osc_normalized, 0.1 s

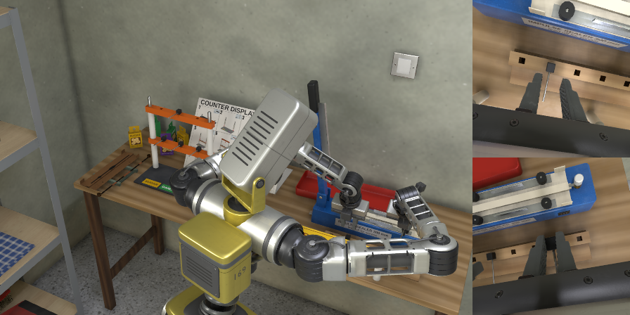R 555 -242 161, 48 13 -86, 27 -96 0, 15. L 489 -79 114, 25 7 -96, 27 -96 0, 27. Base. Camera -814 -748 1294, 62 56 -54, 67 -74 0

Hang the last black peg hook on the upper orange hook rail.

[0.000, 0.000, 0.000, 0.000, 0.000, 0.000, 0.98, 0.008, 0.003, -0.050, -0.013, 0.005, -0.014, 0.51, 0.000, 0.000, 0.000]
